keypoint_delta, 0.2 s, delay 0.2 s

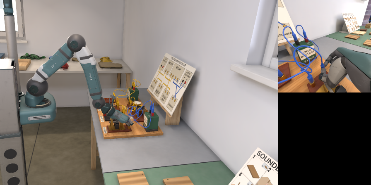R -10 690 1373, 47 71 52, 72 4 -70, 1, tips 17 34 107, 19 56 108, 6 45 62. Base. Camera 755, 2 33 94, 100 -7 0

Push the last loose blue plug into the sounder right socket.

R494498501508488510521487495t500494500i499508500m500499505 B500500500
